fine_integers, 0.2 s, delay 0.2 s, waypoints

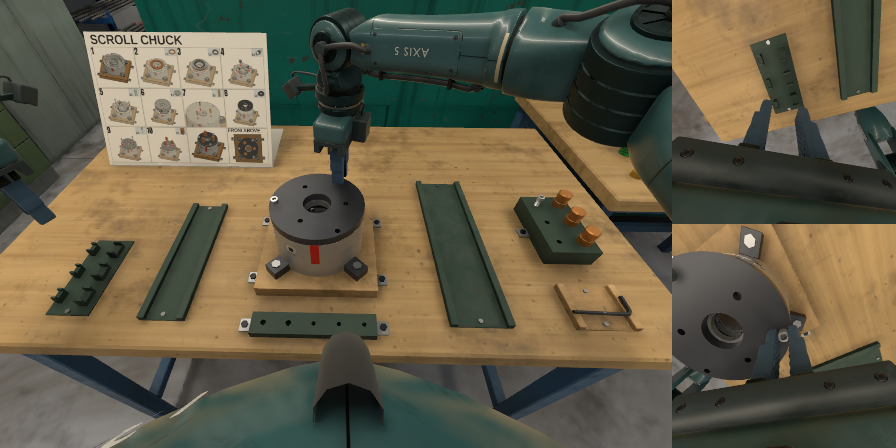R 540 8 1001, 0 0 -100, 96 -28 0, 12. L 409 443 1027, 1 0 -100, -49 -87 -1, 29. Base. Head 2 47. Camera 109 2 1331, 68 2 -73, 3 -100 0
54017,802,100071,25114,18837,-74,1168,40895,44342,102713,-30336,7962,-177,2873,0,0,0,280,8201

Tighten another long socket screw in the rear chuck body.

54017,802,100071,18767,25274,-102,1969,40907,44282,102673,-30370,7969,-206,2873,-21,37,-6,389,8206
